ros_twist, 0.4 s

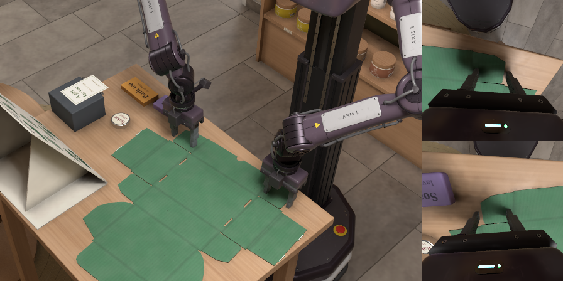R 363 -164 14, 0 5 -100, -1 100 5, 61. L 359 163 14, 0 -5 -100, -1 100 -5, 61. Base. Camera 1365 726 1385, -55 -43 -72, -64 76 3

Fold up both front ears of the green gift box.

right_twist: {linear: {x: 0.000, y: 0.016, z: 0.022}, angular: {x: 0.00, y: 0.00, z: 0.00}}
right_gripper: {position: 0.060}
left_twist: {linear: {x: 0.001, y: -0.017, z: 0.020}, angular: {x: 0.00, y: 0.00, z: 0.00}}
left_gripper: {position: 0.060}
cmd_vel: {linear: {x: 0.000, y: 0.000}, angular: {z: 0.000}}
